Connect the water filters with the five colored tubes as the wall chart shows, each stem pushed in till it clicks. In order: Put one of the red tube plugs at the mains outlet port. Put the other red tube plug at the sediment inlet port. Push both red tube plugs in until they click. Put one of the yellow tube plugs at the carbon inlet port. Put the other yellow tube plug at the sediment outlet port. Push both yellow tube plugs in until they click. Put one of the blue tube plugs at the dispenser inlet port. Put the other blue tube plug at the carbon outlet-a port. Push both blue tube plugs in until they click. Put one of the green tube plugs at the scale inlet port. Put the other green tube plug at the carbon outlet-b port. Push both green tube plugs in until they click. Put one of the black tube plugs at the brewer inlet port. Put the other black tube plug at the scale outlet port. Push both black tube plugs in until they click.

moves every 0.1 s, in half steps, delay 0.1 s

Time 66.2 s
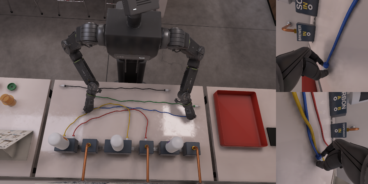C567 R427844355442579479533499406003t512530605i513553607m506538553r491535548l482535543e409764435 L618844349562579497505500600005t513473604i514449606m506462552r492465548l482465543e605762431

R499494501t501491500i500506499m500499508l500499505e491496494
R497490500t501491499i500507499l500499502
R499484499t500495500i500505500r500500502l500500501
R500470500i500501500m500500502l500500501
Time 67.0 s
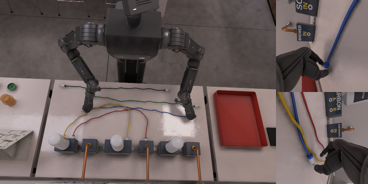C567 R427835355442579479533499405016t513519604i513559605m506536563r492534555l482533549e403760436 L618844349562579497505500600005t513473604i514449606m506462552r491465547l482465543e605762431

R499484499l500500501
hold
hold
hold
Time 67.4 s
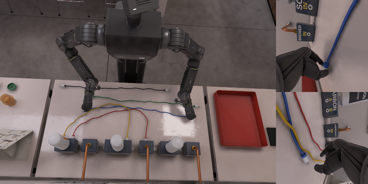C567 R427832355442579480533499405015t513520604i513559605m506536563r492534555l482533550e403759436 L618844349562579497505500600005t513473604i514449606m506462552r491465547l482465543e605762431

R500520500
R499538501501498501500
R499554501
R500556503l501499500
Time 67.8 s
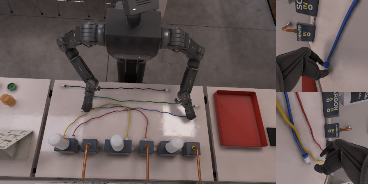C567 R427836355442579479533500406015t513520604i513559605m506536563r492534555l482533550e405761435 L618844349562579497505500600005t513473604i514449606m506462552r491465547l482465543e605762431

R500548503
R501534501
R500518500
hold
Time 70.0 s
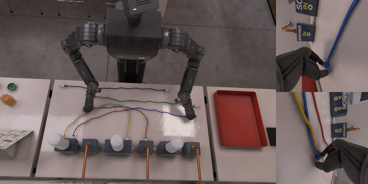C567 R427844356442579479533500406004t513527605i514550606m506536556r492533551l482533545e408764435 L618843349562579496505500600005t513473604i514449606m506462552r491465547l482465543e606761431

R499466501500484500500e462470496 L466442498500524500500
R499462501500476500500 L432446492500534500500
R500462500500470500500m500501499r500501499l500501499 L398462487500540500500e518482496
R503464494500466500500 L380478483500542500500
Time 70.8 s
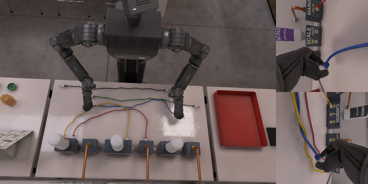C567 R428833353451578463561501421005t513527605i514550606m506537553r492534548l482535543e394752430 L588832344556578472544500590005t513473604i514449606m506462552r491465547l482465543e609758430

R521488464500464500500 L365494480501542501500
R519488463499464499500 L365494480500542503500e480530458
R521490464500466497500 L367494479500542503500
R519490463501466499500r499501499 L367494479499542501500
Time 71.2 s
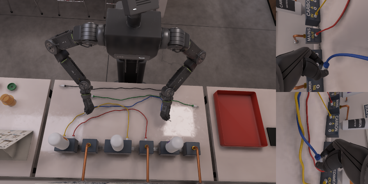C567 R432831346460578452577500436005t513527605i514550606m506538552r492535547l482535543e391750423 L564831340547578460565499576005t513473604i514449606m506462552r491465547l482465543e605764423

R522490463501466499500 L367494479499542501500
R522488463500464500500 L367494479501542501500
R522488463500464500500 L368494480501544501500
R521490464500464500500 L368494480501544501500
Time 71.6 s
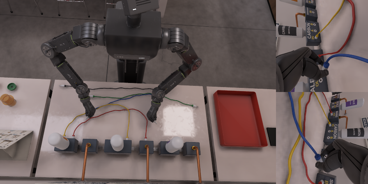C567 R437829339471578445589501454005t513527605i514550606m506538552r491536547l482535543e388748414 L540830336536578449582499557005t513473604i514449606m506462552r491465547l482465543e598770413

R518494464500464500500 L367494479500544503500
R518500464501466499500 L368494478500542503500
R515508467501466499500 L368492478501542501500
R512516467501466499500 L370494479501542501500
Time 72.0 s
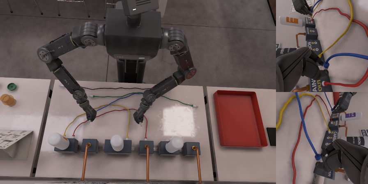C567 R440829332483579441596501474005t513527605i514550606m506538552r491536547l482535543e387745403 L517829332522578442594500534005t513473604i514449606m506462552r491465547l482465543e589775400

R512522470500466500500 L372504476500544500500t501491498i501511496r500499499
R511522472500468500500 L379516472500542500500
R510518479500474500500 L405526471501536501500
R507512484500482500500 L435530475501528501500
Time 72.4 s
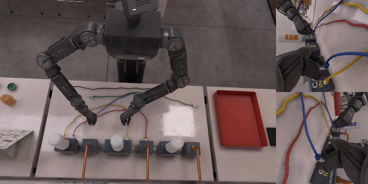C567 R443833326496579438600500494005t513527605i514550606m506538552r491536547l482535543e388745394 L494831327507578438600499510005t513474605i513450605m506462552r491464547l482465543e577775385

R504504493500490500500 L467524485
L487512493500508503500
hold
hold
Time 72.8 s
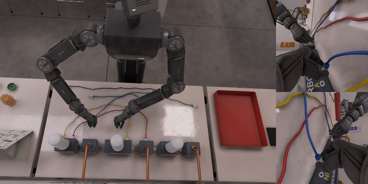C567 R443834325500579438600500500005t513527605i514550606m506538552r491536547l482535543e389745392 L487835324500579438600500500005t513474605i513450605m506462552r491464547l482465543e574774380

R501500501
Rt502511497
L501498501
R503502491 L503500491
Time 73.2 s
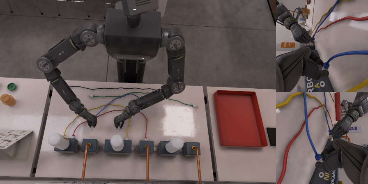C567 R443834325500579438600500500005t513527605i514551606m506538552r491536547l482535543e389746392 L487835324500579438600500500005t513474605i513450605m506462552r491464547l482465543e574774380

R503506475 L504504473503498500500
R502512455500502500500 L504508456504498499500
R502516441 L505512443
R502514443 L504510445
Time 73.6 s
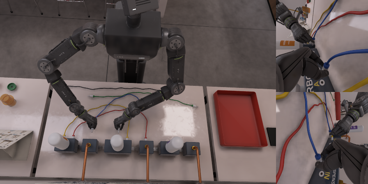C567 R444836319499579438600500499005t514527605i514551606m506538552r491536547l482535543e392748387 L488836319501580440600499501005t513474605i513450605m506462552r491464547l482465543e572772375

R502506455 L504504453
R502500469499500501500 L502498469
R501498479 L503496480
R501498484 L501498484
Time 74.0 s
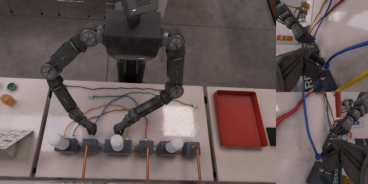C567 R444837311499579438600500499005t514527605i514551606m506538552r491536547l482535543e395749382 L488837311501580440600499501005t513474605i513450605m506462552r491464547l482465543e569770369

R501498487 L501498487
R503498491 L501500490
R501498496 Lt500489497i501509497
hold
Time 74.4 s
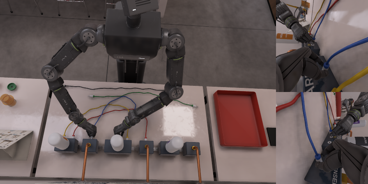C567 R444837309499578438600500499005t514527605i514551606m506538552r491536547l482535543e396749380 L488837308501580440600499501005t513474605i513450605m506462552r491464547l482465543e568769368

hold
hold
L501498501
hold
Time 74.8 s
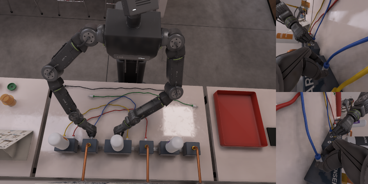C567 R444837309499578438600500499005t514527605i514551606m506538552r491536547l482535543e396749380 L488837308501580440600499501005t513474605i513450605m506462552r491464547l482465543e568769368

R503498503
hold
hold
R501498501
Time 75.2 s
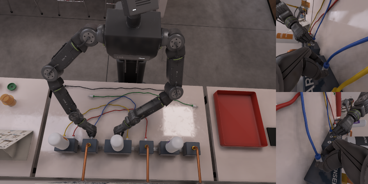C567 R444837309499578438600501499005t514527605i514551606m506538552r491536547l482535543e396749380 L488837308501580440600499501005t513474605i513450605m506462552r491464547l482465543e568769368

hold
hold
Rt500517494i502484494m500499501r500500501 Lt501482493i503515494m500501501r500500501
R501498499t502525489i504476488 L501500499t502473488i504523489l500501501
R500498497t502527488i505474487 Lt503472488i505525488m500500501
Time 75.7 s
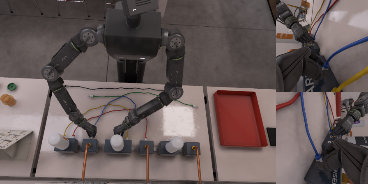C567 R444837309499578438600501499004t514528604i513550606m506538553r491536548l482535543e396749380 L488837308501580440600499501004t513473604i514450605m506463553r491464548l482465543e568769368

R501498496i505474487 L501498496t502473488i504526487r500500499
R500500492r500500499 L503498491l500500499
R501500484m500500499 L503500483
R501500479 L504500479
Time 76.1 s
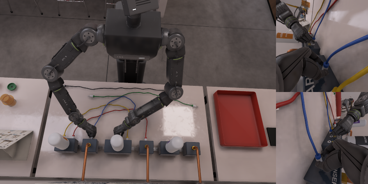C567 R444837308499578438600500499003t514528604i514550606m506537553r491536547l482535543e397749379 L488837307501580440600499501003t513472604i514450605m506462553r492464547l481465543e568768367

R501498476 L504500476
R500500480 L501500482
hold
hold
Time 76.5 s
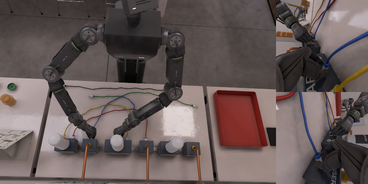C567 R444837306499579438600500499003t515528604i514550605m506537552r491536547l482535543e398749378 L488837306501580440600499501003t515472604i514450605m506462553r492464547l481465543e567767365

R501500487 L503500489
hold
Rt499520492i503480491 Lt500480492i503520491
R501500493t499507498i501493498 L503502494t500493498i501507498
R501502499t500499500i500501500 L503502500t500501500i500499500
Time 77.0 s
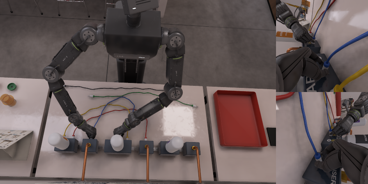C567 R444837306499579438600500499004t516527605i514550605m506537552r491536547l482535543e398749378 L488837306501580440600499501004t515473605i514450605m506462553r492464547l481465543e567767365

R500502503 L503502503i500499500
R502502510t499499500i499502500 L503502508t499501500i499498500
R502500521t500498500i500502500 L500500520t500502500i500498500
R503498531t499496500i500504500m500500502r500499501l500500501 L502498533t500504500i500496500m500500501r500501501l500500501
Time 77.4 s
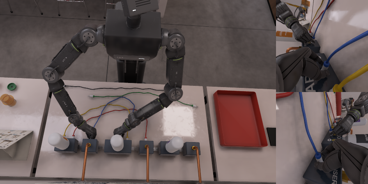C567 R444838306499579438600501499008t516525605i514553606m506537552r491536547l482535543e397749379 L488837306501580440600499501008t515475605i514447606m506462553r492464547l481465543e568768366

R503498542t498497500m500500505r500498503l501498502 L502500541t499504500i500497500m500502503l501502502
R505500547i499503500r500499505l500498504 L502500544t498502500i499498500m500501506r500501505l500501503
R503500534t498500500i499501500m500500505l500499503 L500502531t498500500m500501506r500501504
Rm500500505r500500502l500500502 L500500517m499500505l501500505
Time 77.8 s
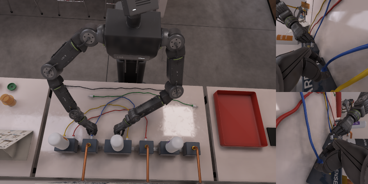C567 R444838314499578438600501499012t514522605i513556606m506537558r491534552l482533546e395749384 L488837313501580440600499501012t513478605i513444606m506464559r492466551l481467545e570771371

Rm500500502r500500502l501500501 Lm499500502r500502503
Rm499500502l501500501 Lm500500502r500501503
Rr500500502l500500501 Lr500500502
Rr500500502l500500501 Lr500500501l500500501
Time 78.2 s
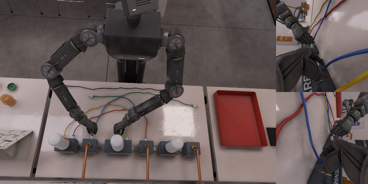C567 R444838314499578438600500499012t513522605i513556606m505537561r491534554l482533548e394749384 L488837313501580440600499501011t513478605i513444606m506464562r492467554l482467550e570771372

Rm500500501l500500501 Lr500500501
Rm500500501l500500501 L503498503
Rr500500501l500500501 Lr500499501
Rl501500501 L504498504
hold
L503500503
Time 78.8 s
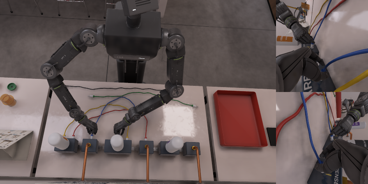C567 R444838314499578438600500499012t513522605i513556606m505537562r491534556l482533550e394749384 L488837314501580440600499501011t513478605i513444606m506464562r492466555l482467550e570771372

hold
hold
Rt499506500i500494500 L500498500t500494500i500506500
L501498499
R503500500t500506500i501493500 L503498497t500494500i501507500
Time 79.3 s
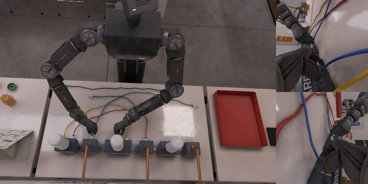C567 R444838314499578438600500499008t513525605i513554606m505537562r491534556l482533550e394749384 L488837314501580440600499501007t513475605i513447606m506464562r492466555l482467550e570771372

Rt501504499i501495499 L503498497t500498499i501503499
Rt501514495i502485495m500500499r500500498l500500499 L503498491t501490497i502511496m500500499r500500499l500500499
R501498501t500504499i500496499m500499500r500499500l500500501 L501498487t500498500i500501500m500499500r499500500l500501500
R501498501t501511496i502490496m500500498r500500498l500500499 L501498482t500495498i500505498r500500499
